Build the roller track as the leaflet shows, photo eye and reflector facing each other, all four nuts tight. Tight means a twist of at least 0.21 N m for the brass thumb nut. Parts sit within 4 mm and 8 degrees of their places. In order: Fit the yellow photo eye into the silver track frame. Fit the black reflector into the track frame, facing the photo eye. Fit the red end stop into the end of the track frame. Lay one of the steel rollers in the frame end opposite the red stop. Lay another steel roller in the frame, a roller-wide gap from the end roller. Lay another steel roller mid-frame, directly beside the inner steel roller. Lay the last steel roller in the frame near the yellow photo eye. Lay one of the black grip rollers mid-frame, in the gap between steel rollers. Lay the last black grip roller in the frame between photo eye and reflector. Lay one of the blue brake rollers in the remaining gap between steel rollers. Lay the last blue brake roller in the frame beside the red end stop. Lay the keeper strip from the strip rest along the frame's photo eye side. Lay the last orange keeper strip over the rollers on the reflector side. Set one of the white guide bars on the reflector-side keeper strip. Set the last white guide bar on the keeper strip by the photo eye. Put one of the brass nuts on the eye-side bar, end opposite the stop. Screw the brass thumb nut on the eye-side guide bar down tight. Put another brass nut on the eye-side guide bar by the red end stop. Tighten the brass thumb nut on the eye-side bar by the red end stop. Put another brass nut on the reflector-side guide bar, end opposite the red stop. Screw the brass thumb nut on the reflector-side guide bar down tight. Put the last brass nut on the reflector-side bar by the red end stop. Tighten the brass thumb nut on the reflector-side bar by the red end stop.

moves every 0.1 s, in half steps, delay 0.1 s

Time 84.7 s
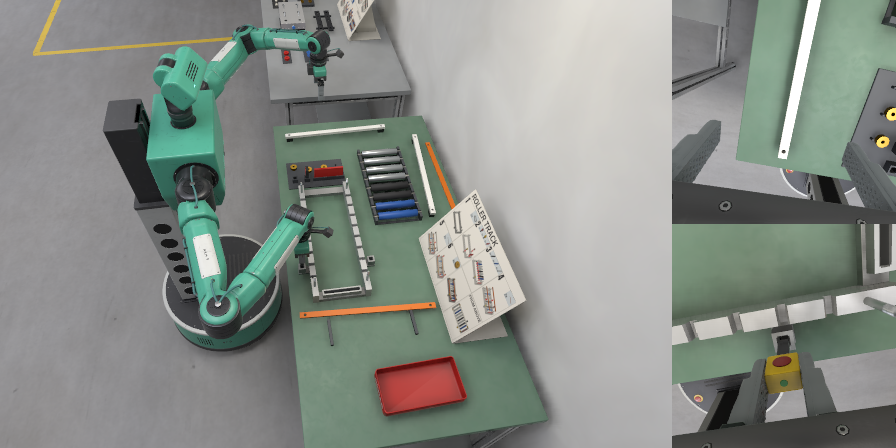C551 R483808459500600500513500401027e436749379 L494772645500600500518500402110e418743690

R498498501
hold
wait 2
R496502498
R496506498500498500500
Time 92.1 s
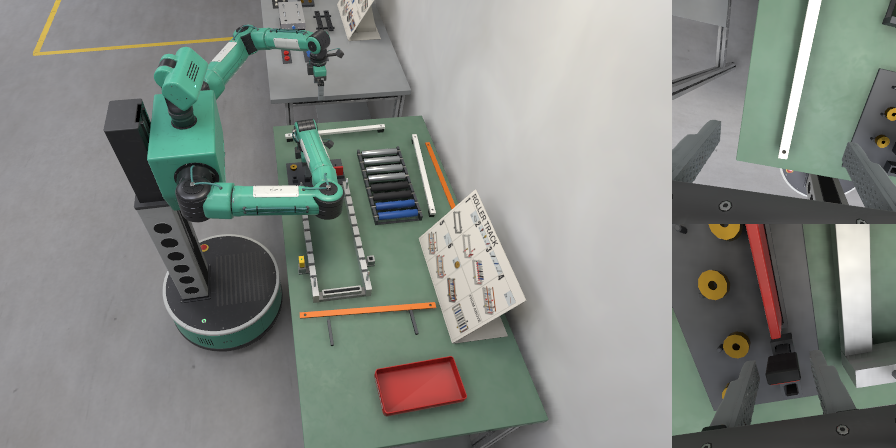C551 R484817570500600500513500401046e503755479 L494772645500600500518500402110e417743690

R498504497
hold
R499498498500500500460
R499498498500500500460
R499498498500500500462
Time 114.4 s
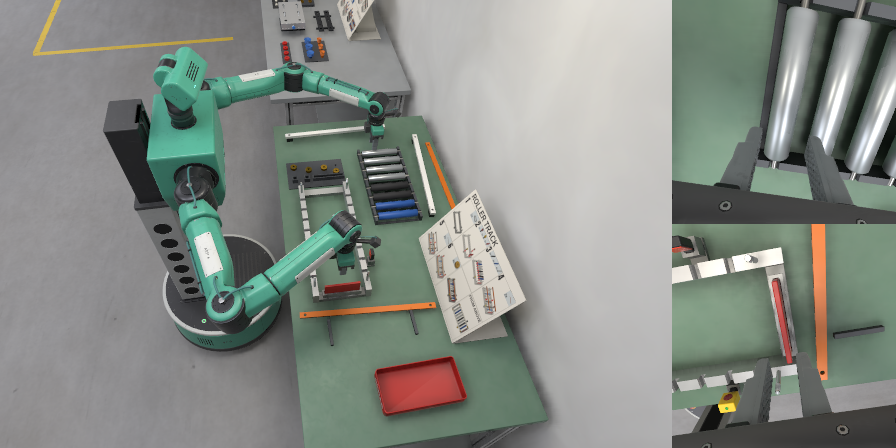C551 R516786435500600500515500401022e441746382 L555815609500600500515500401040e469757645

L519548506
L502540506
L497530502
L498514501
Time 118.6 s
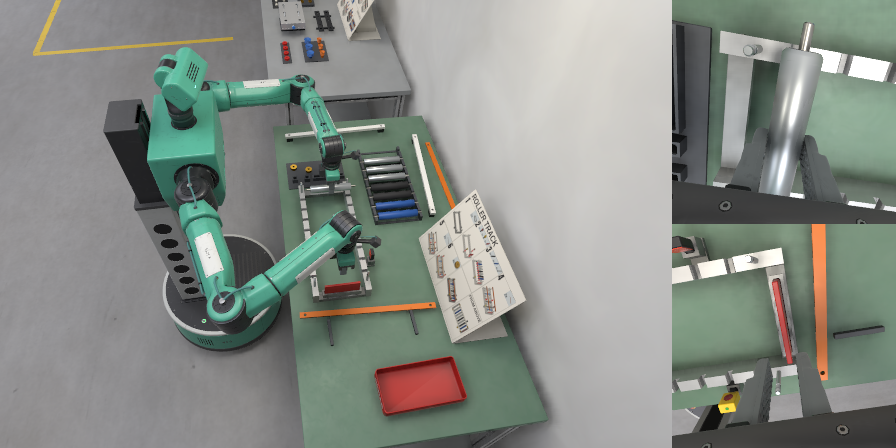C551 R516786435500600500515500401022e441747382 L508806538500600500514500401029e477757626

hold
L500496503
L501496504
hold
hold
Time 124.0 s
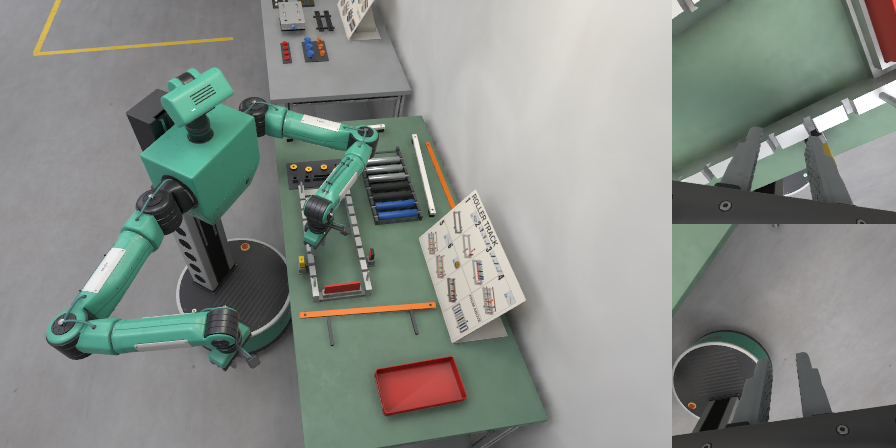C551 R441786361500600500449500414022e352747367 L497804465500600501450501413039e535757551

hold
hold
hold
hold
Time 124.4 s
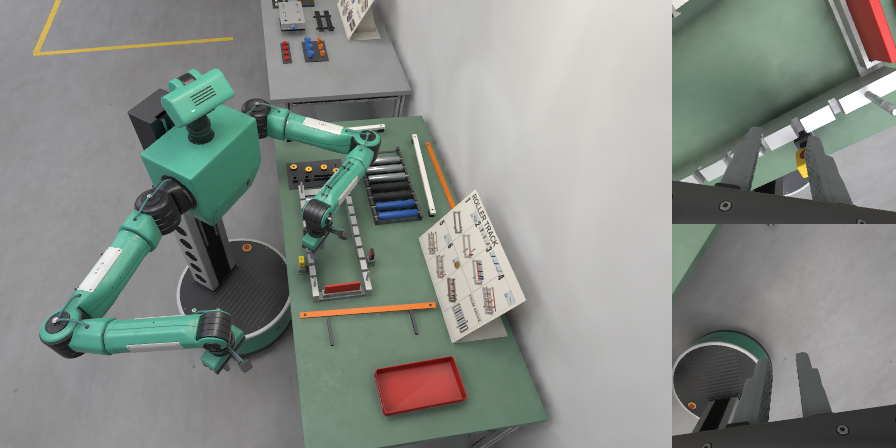C551 R439786360500600500448500415022e348747367 L497804463500600501448501414039e536757546

hold
L517500527500496500500
L536502553500492500500
L554502577500488500500
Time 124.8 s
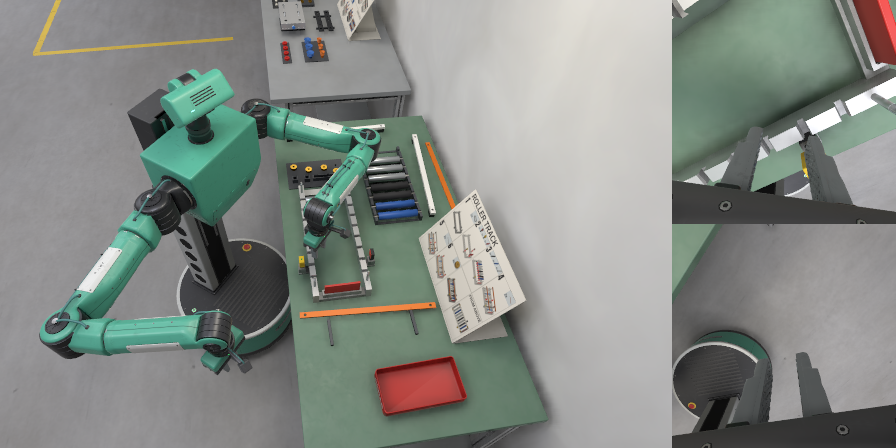C551 R439786360500600500448500415022e348747367 L499804466500600501450501413039e537757548

L563504590500486500500
L566504595500484500500
L565504596500484500500e502496612
L562504596500484500500
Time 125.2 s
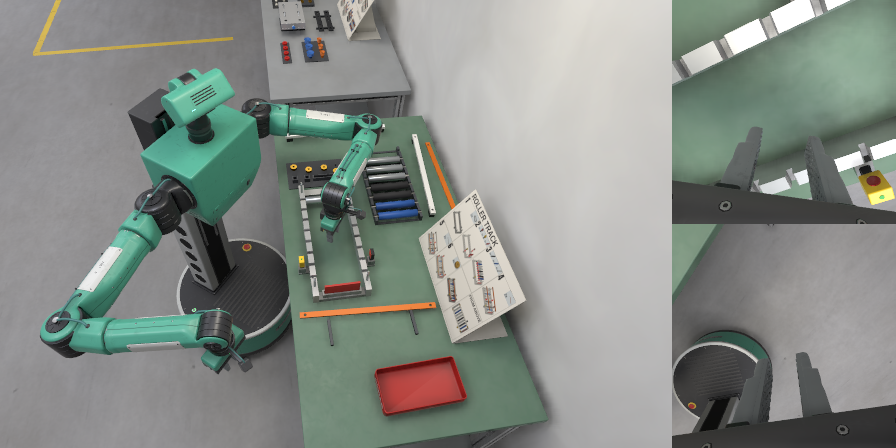C551 R439786360500600500448500415022e348747367 L513805486500600501460500408039e539758575

L559506598500484500500
L557506599500484500500
L555506603500484500500
L552504603500484500500
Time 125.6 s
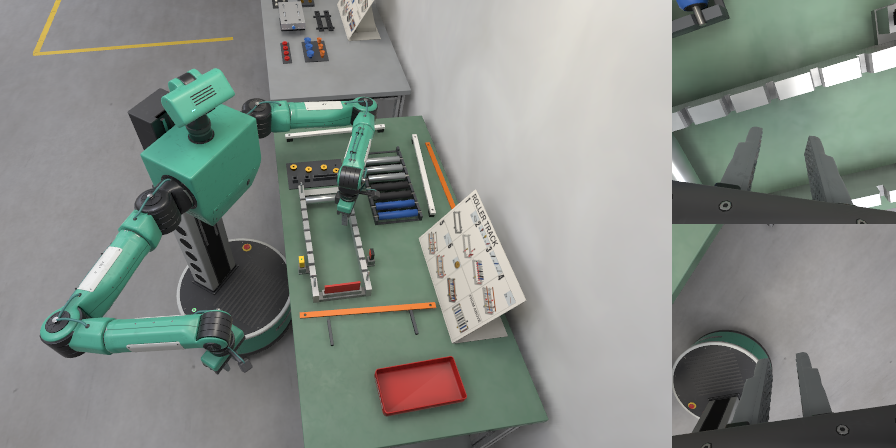C551 R439786360500600500448500415022e348747367 L524807504499600500470500405039e537758593

L549504605502484499500e464490603
L545504606502484499500e458484602
L542506605500484500500
L539506608500484500500
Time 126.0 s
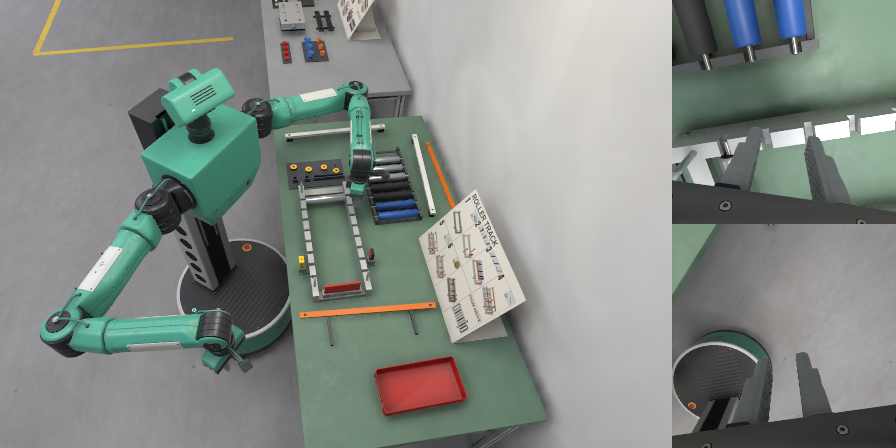C551 R439786360500600500448500415022e348747367 L535808529500600500483500402039e526756621

L537504609500484500500
L533504610500484500500
L529504612502484499500
L525506613502484499500
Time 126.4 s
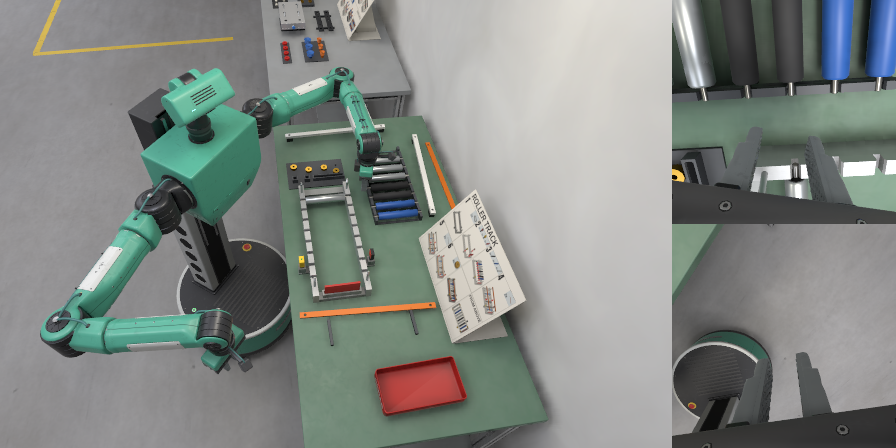C551 R439786360500600500448500415022e348747367 L541809549500600500493500400039e516754635

L522506612500484500500
L519504612500484500500
L518504613500484500500
L518504613502484499500
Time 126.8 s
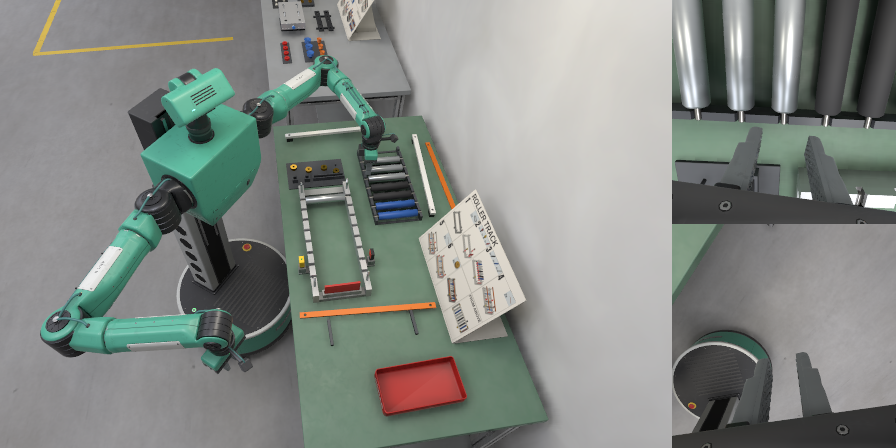C551 R439786360500600500448500415022e348747367 L546810572500600500504500400039e501751651

L515504610502484499500
L511504591500488500500
L507502567500492500500
L504500536500494500500
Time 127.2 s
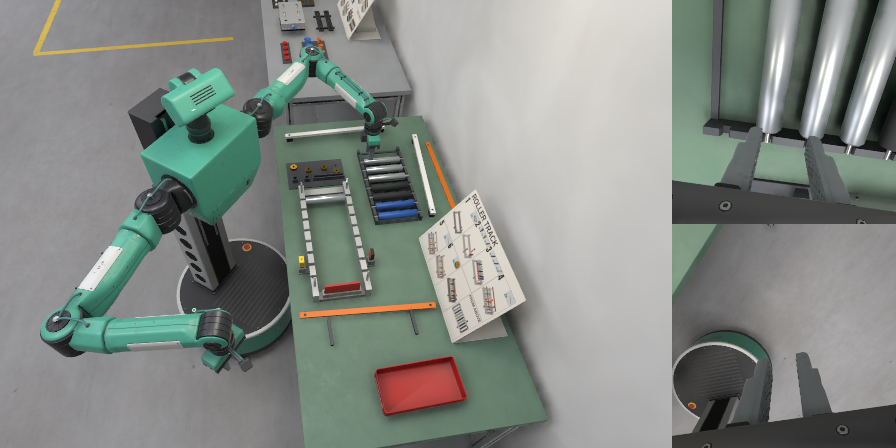C551 R439786361500600500448500415022e348747367 L549812594500600500514500401039e485747661

hold
hold
hold
hold
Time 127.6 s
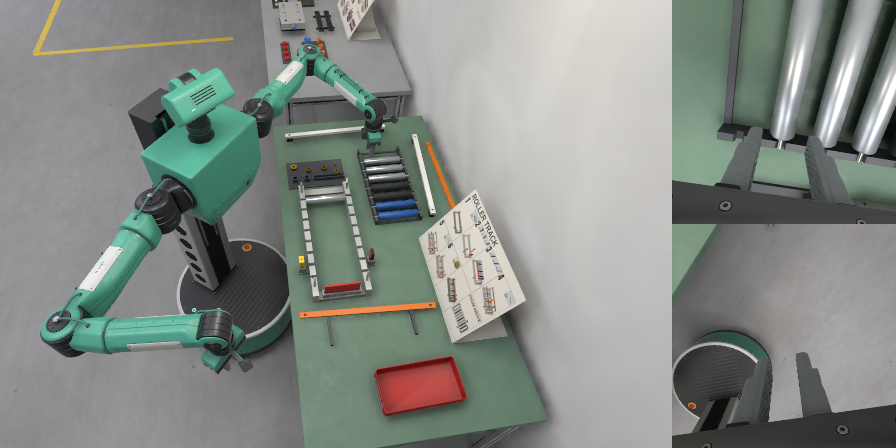C551 R439786360500600500448500415022e348747367 L549812596500600500516500401039e484746661

hold
L498498497
hold
hold
hold
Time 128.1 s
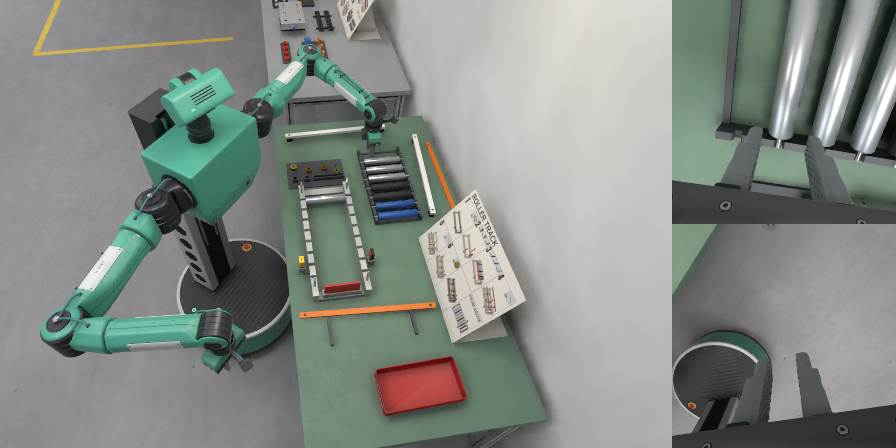C551 R439786360500600500448500415022e348747367 L549812595500600500516500401039e484747661

L518506504
L540516508
L561530510500502500500
L566538509
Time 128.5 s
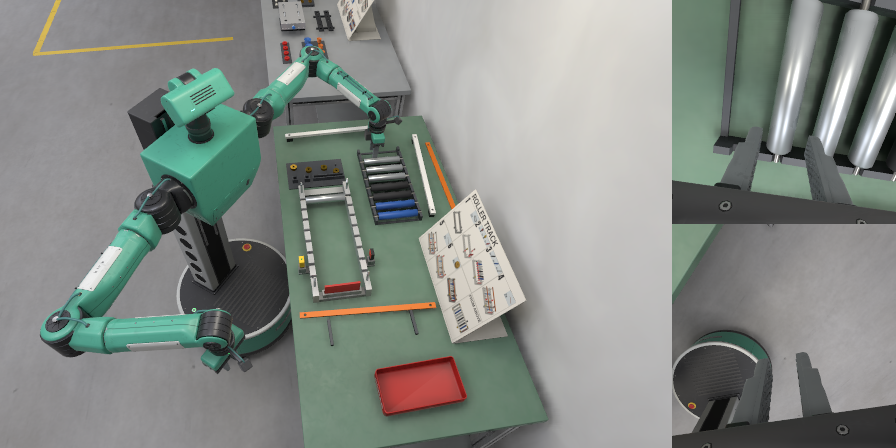C551 R439786360500600500448500415022e348747367 L555814596500600500516500401039e486747660

L547546508
L521548505
L504542502500500497500
L498530501
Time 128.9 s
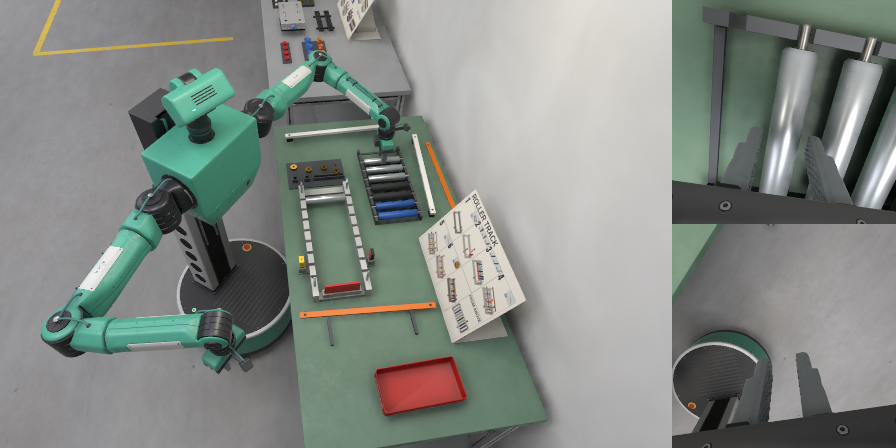C551 R439786361500600500448500415022e348747367 L563825598500600500515500401039e493750656

L497514500
hold
hold
L498498501500500500461
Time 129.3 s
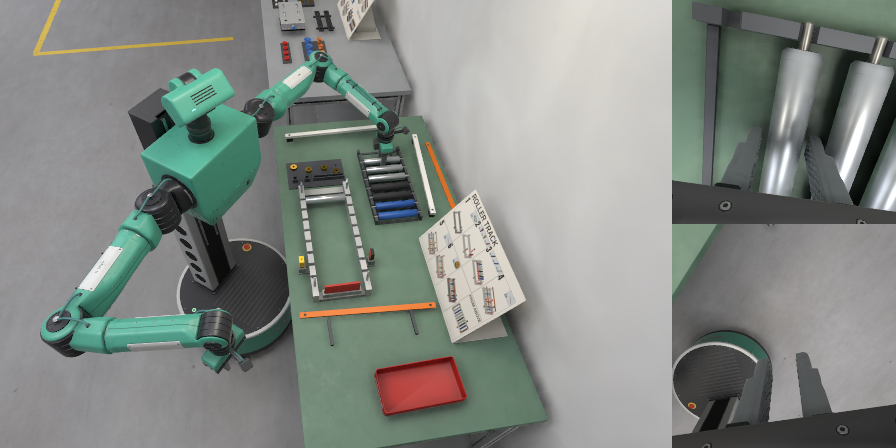C551 R439786360500600500448500415022e348747367 L563827598500600500515500401039e494750655

hold
hold
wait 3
L498478501
L497454500
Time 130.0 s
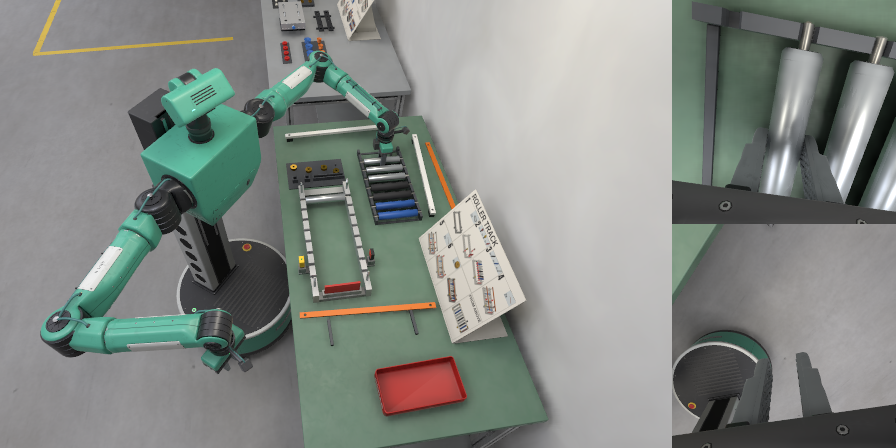C551 R439786360500600500448500415022e348747367 L563827598500600500515500401029e494750655

L495422496
L489402488
L479398471
L468408452
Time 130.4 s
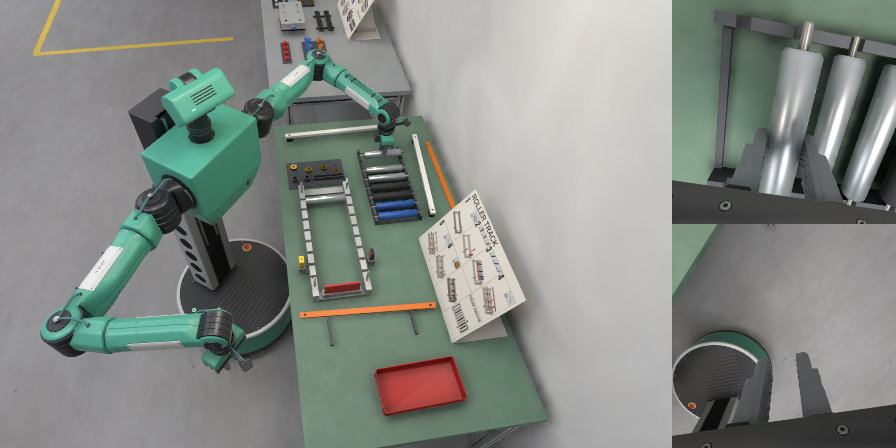C551 R439786361500600500448500415022e348747367 L563813597500600500515500401029e492749657

L458430432
L447450417
L441472409
L440484407e545504470
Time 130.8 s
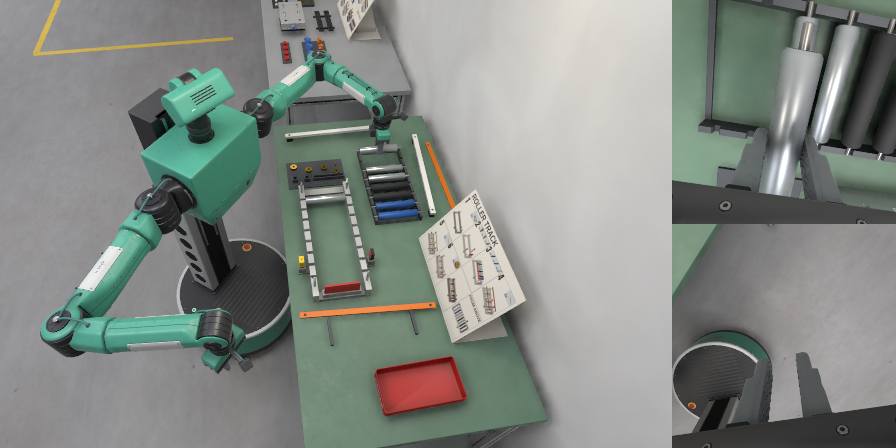C551 R439786360500600500448500415022e348747367 L553798581500600500515500401029e497750653

L439492406e550502464
L439492406e556502457
L439494406e558506451
L439492406e561504441
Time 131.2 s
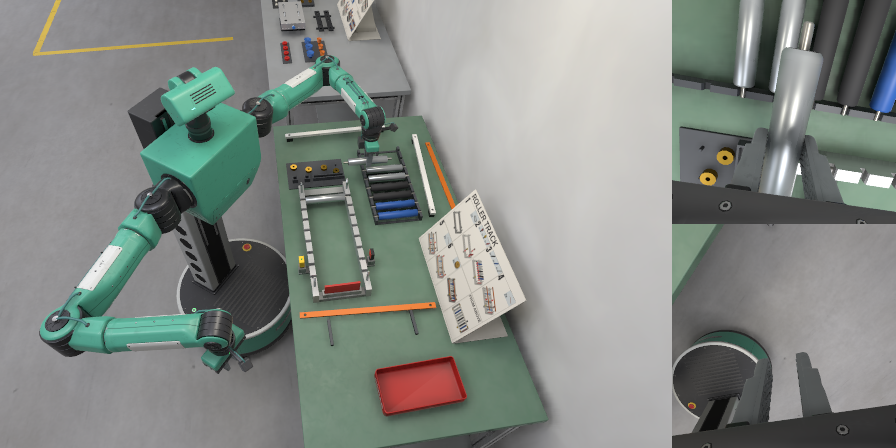C551 R439786360500600500448500415022e348746367 L543797564500600501515500401029e504750648

L439492406
L440492407
L440494407
L440494407
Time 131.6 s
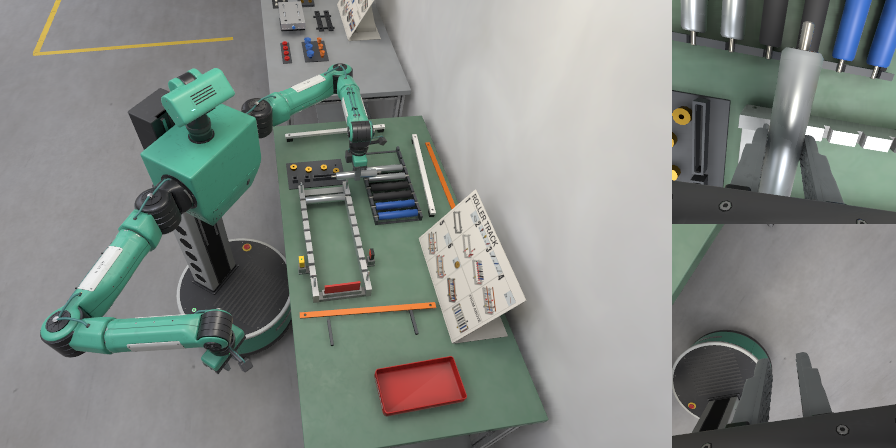C551 R439786360500600500448500415022e348747367 L531796544500600500515500401029e517751635

L439492409
L440496410e555500398
L445518417
L454542430
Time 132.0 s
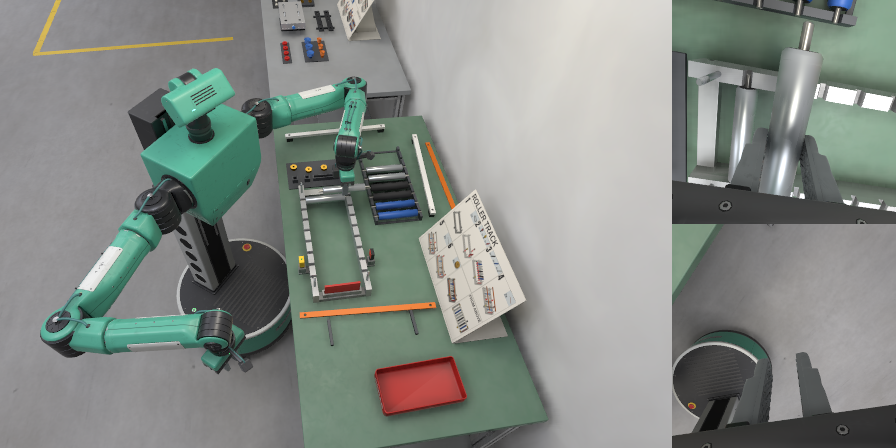C551 R439786360500600500448500415022e348747367 L517795522500600500515500401029e532753610

L471554457
L487550482
L496530498
hold
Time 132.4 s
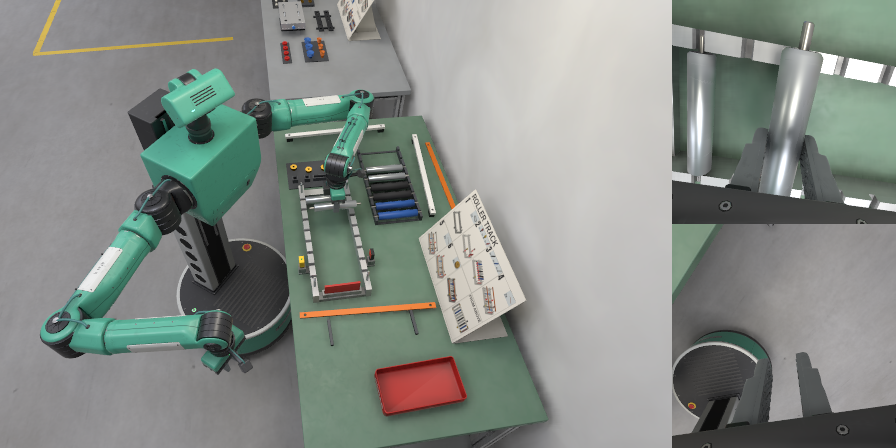C551 R439786360500600500448500415022e348747367 L512805513500600501515501401029e534757603

L500498503
hold
hold
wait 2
L499498506
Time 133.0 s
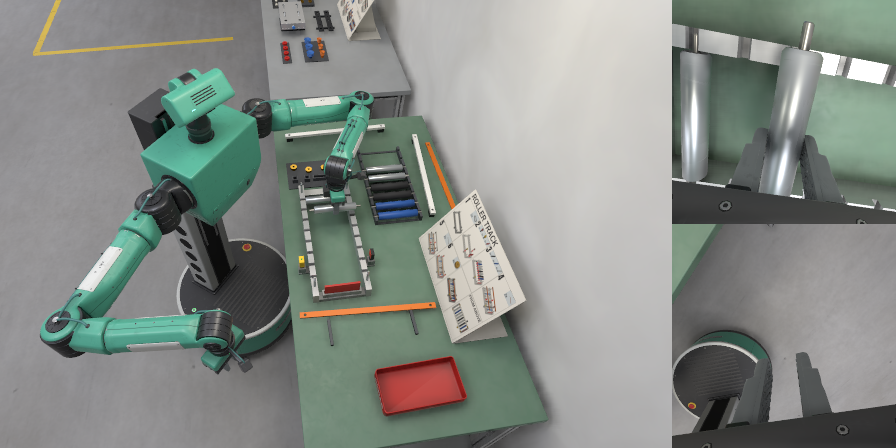C551 R439786360500600500448500415022e348747367 L512807513500600500515500401029e534758603

hold
hold
hold
L486512501
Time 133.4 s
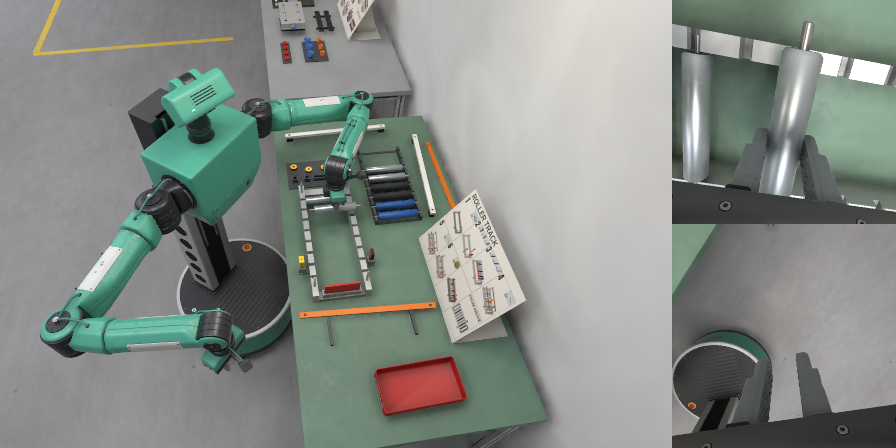C551 R439786360500600500448500415022e348747367 L512807514500600500515500401029e534758603

L473530497
L470544497
L479548498498498501500
L488542501
